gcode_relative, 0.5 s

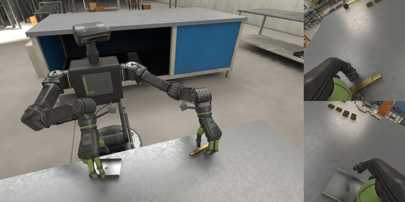R 618 -5 37, 7 24 -97, 96 -27 1, 94, tips 15 -7 124, 24 101 126, 6 101 125, -10 40 66, -21 39 60. L 648 398 16, 6 -17 -98, -97 -23 -2, 32, tips 15 -23 125, 23 -71 126, 6 -70 125, -10 -40 66, -21 -39 60. Camera 1063 60 591, -80 23 -56, 28 96 -1

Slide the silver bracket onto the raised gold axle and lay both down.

T1 G91 G1 X-0.3 Y-0.3 Z-2.1
T2 G91 G1 X0.1 Y0.1 Z-1.8 A0.0 B0.0 C0.0 S32.5
